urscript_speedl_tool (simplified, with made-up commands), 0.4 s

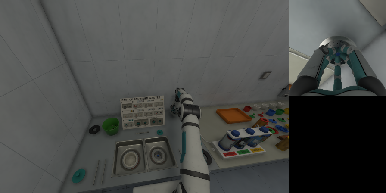R 326 728 761, 0 100 0, 20 0 98, 10, tips 0 -13 146, 13 -4 146, 8 11 147, -8 10 146, -12 -4 147. Base. Camera 1649, 0 57 82, 100 0 0

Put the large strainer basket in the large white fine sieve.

speedl(in_tool([0.042, -0.181, -0.018, -0.02, 0.00, -0.28]), a=5)
rq_move(255)
set_thumb([0.000, 0.000, 0.000])
set_index([0.000, 0.000, 0.000])
set_middle([0.000, 0.000, 0.000])
set_ring([0.000, 0.000, 0.000])
set_little([0.000, 0.000, 0.000])
set_base([0.000, 0.000, 0.000])
